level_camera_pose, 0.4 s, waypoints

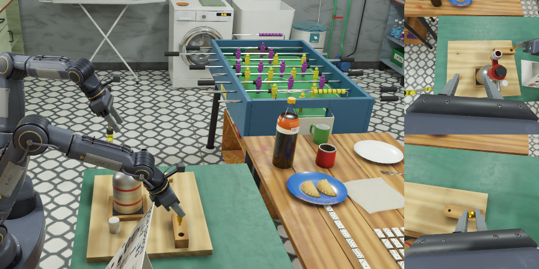R -30 893 1203, 49 85 20, 38 0 -92, 16. L -260 720 1457, 51 86 1, 3 0 -100, 58. Base. Camera 1041, 2 46 89, 100 -5 0
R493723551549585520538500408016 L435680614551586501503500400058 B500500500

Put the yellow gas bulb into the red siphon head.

R484705563542585533561500421009 L432683623549587507513500401058
